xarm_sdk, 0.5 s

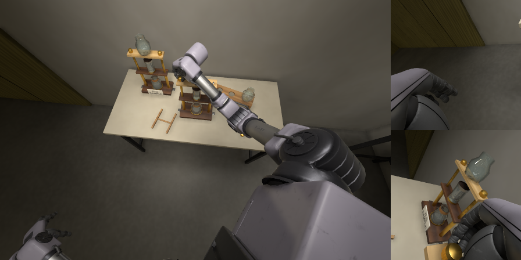R 591 -449 343, 2 1 -100, 98 -20 2, 18, tips 15 32 123, 22 66 125, 5 65 125, -12 61 122, -31 61 110. L 592 425 195, 0 0 -100, -100 0 0, 96, tips 15 12 123, 26 -105 124, 5 -106 125, -16 -106 122, -40 -102 103. Base. Camera 194 -47 932, 23 -32 -92, -81 -59 0
right.set_servo_cartesian([591.2, -449.0, 343.2, 179.0, -1.0, 78.7])
right.set_gripper_position(163)
right.move_thumb(15.2, 32.0, 123.4)
right.move_index(22.1, 65.7, 125.1)
right.move_middle(5.0, 64.9, 124.7)
right.move_ring(-12.0, 60.7, 121.7)
right.move_little(-31.1, 61.4, 109.7)
left.set_servo_cartesian([592.1, 424.8, 194.6, 180.0, 0.0, -90.0])
left.set_gripper_position(850)
left.move_thumb(15.0, 12.0, 123.1)
left.move_index(25.9, -105.4, 124.4)
left.move_middle(5.0, -106.2, 125.3)
left.move_ring(-16.1, -106.3, 121.7)
left.move_little(-39.7, -102.0, 103.2)
base.move(0.0, 0.0, 0.0)

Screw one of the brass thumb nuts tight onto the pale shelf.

right.set_servo_cartesian([591.5, -447.9, 343.2, 178.6, -0.7, 61.2])
right.set_gripper_position(33)
right.move_thumb(18.4, 47.9, 117.9)
right.move_index(21.2, 52.1, 120.8)
right.move_middle(5.0, 62.2, 123.8)
right.move_ring(-12.2, 61.1, 121.7)
right.move_little(-31.6, 61.8, 109.7)
left.set_servo_cartesian([592.5, 424.7, 194.7, 180.0, 0.0, -90.0])
base.move(-0.1, 0.0, 0.0)
